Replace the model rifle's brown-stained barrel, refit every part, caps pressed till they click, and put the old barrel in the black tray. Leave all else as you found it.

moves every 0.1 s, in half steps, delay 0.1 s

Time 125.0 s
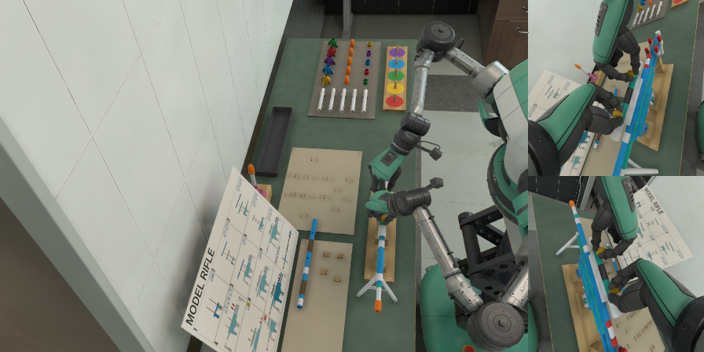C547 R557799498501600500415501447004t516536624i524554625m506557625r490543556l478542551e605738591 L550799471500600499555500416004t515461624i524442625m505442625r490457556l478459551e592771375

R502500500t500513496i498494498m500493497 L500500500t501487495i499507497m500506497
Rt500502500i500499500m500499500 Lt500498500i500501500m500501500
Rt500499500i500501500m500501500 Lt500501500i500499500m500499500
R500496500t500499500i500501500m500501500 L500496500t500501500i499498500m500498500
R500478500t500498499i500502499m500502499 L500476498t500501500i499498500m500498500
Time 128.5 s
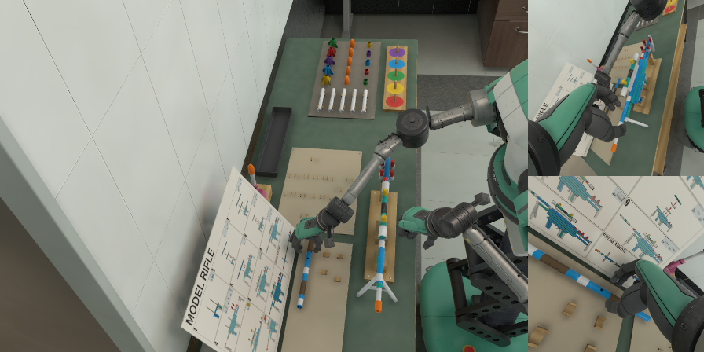C547 R494847484501600499403501522034t515522624i524571625m506571625r490541566l478539560e580773533 L565775437501600500555499417036t515479625i524428625m506428625r490460566l478461559e626756356

R500526500t500504500i500496500m500495500e508528492
R500518502t499504500i500496500m500495500e505518495
R502512500t499504500i500496500m500495500e505514497
Rt500504500i500496500m500495500
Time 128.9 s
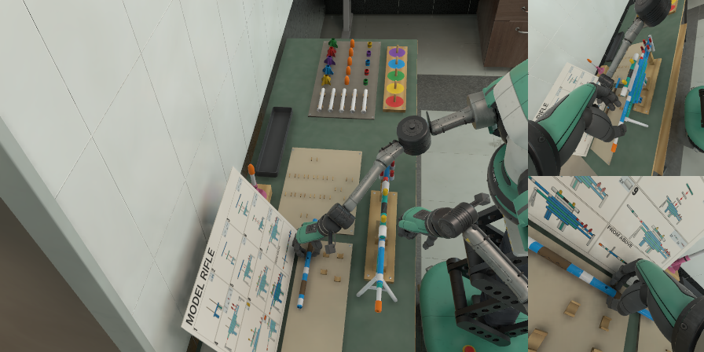C547 R494852484499600501403499523021t515529624i524566625m506564625r490541566l478539560e581778531 L565775437501600500555499417036t515479625i524428625m506428625r490460566l478461559e626756356

Rt500505500i500496500m500495500
Rt500505500i500496500m500495500
Rt500501499i500496500m500500499
Rt500501499i500495500m500500499
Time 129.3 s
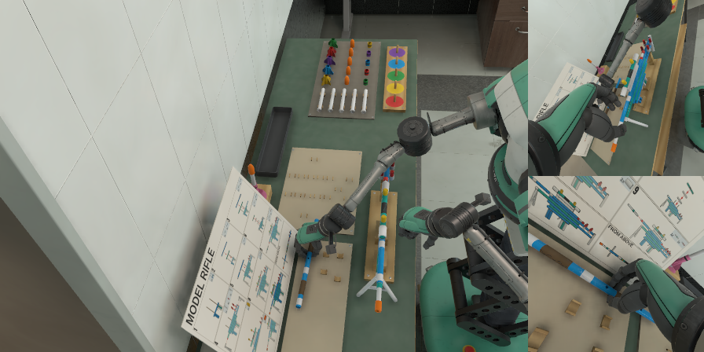C547 R495852484499600501403499523014t515531625i524561625m506559626r490541566l478539560e581779531 L565775437501600500555499417036t515479625i524428625m506428625r490460566l478461559e626756356

Ri500497500
Rt500509498i499499499m500496499l501500499
Rt501514496i498497498m500494498r500500497l501500498
Rt501518495i498495498m500493498l501500497
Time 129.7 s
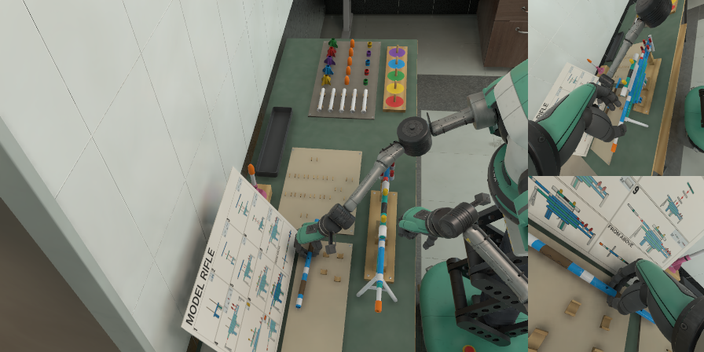C547 R495852484499600501403499523013t515531624i524559625m506558625r490541566l479539559e581779531 L565775437501600500555499417036t515479625i524428625m506428625r490460566l478461559e626756356

Ri499494498m499493497r500500497
Rt501515496r500500497l501500498
Rt501512497l502498500
Rl501499500
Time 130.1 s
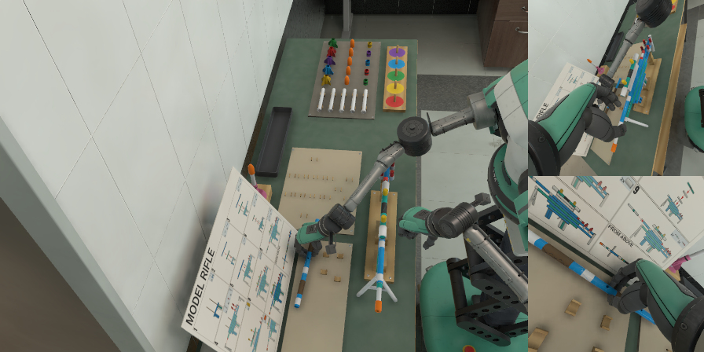C547 R495852484499600501403499523011t515533624i524559625m506558625r490541562l479539556e581779531 L565775437501600500555499417036t515479625i524428625m506428625r490460566l478461559e626756356

Rl501499501
Rm500493497l501499501
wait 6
R500480502
R499454504e494484525
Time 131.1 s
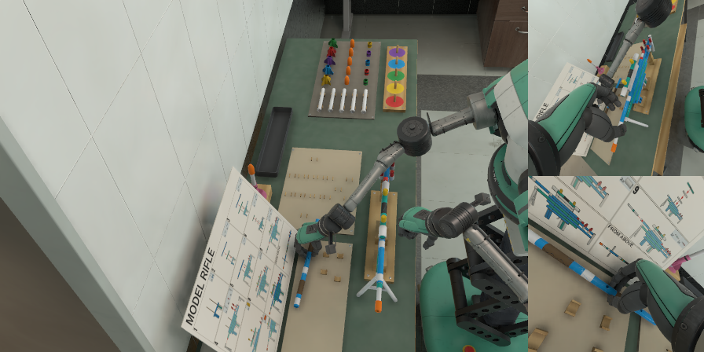C547 R495852484499600501403499523011t515532624i524559625m506558625r490541561l480537557e581779531 L565775437501600500555499417036t515479625i524428625m506428625r490460566l478461559e626756356

R504422519
R512408538500504500500
R516400555500506502500
R520406564500506502500
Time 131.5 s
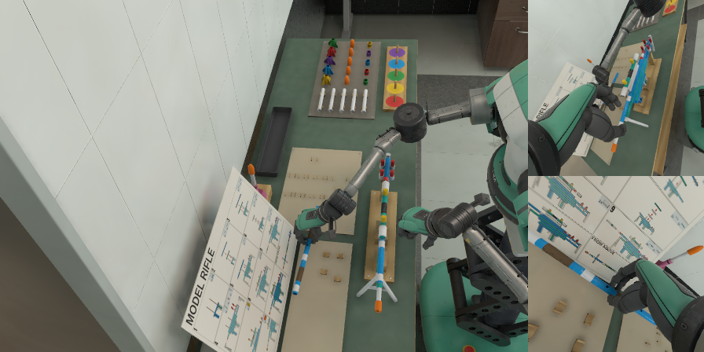C547 R496837489499600501403498525011t515532624i524559625m506558625r490541561l480537557e580773541 L565775437501600500555499417036t515479625i524428625m506428625r490460566l478461559e626756356

R520408571502506500500
R520408571502506500500
R522410573500506500500
R523414575500506500500
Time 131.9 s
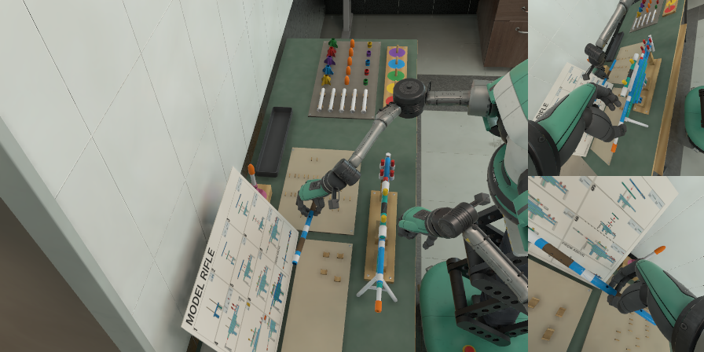C547 R500818503497600501404496529011t515532624i524559625m506558625r490541561l480537557e581763558 L565775437501600500555499417036t515479625i524428625m506428625r490460566l478461559e626756356

R521420583500508500500
R520428589502508499500e533480568
R518438597502506499500e539488569
R519450603502506500500
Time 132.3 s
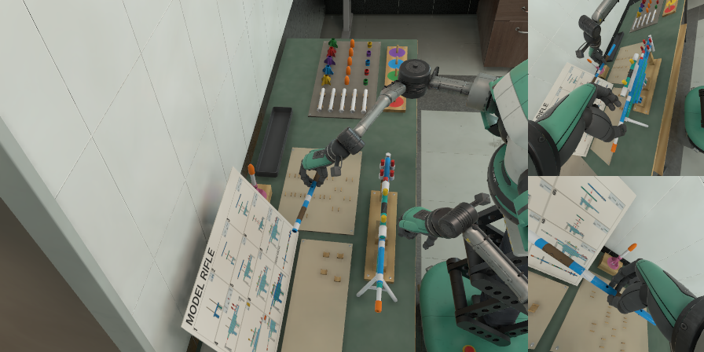C547 R505803520496600502406496533011t515532624i524559625m506558625r490541561l480537557e587757572 L565775437501600500555499417036t515479625i524428625m506428625r490460566l478461559e626756356

R517462611500508500500
R516472613500508500500
R514480614502506500500
R512488614502506500500
